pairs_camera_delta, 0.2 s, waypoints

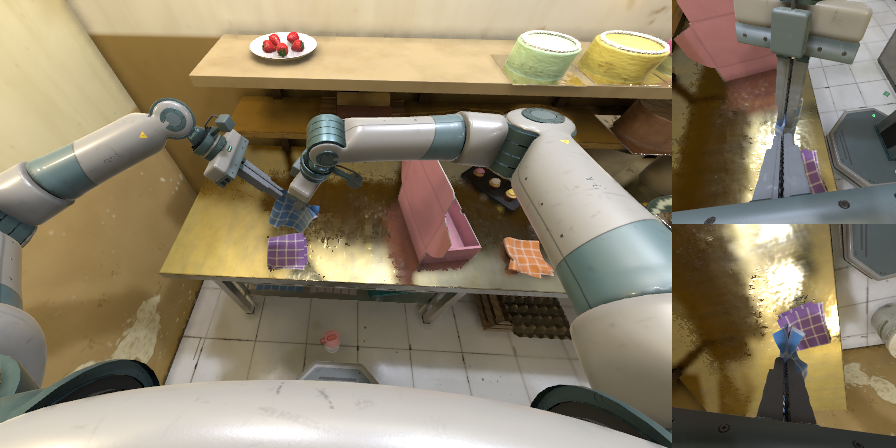R -96 -54 665, -31 36 88, -44 77 -47, 3. L -154 -82 640, 62 47 63, -3 81 -58, 2. Base. Head 3 54. Camera 761, 0 -58 -81

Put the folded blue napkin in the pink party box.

R: position x=+8 y=-1 z=+3 rotation rx=-3.1 ry=+0.3 rz=-10.0 grip=+3 | L: position x=+5 y=+5 z=+6 rotation rx=-0.1 ry=+1.3 rz=-0.9 grip=-2 | base forward=+0 left=+0 turn_left=+0.0
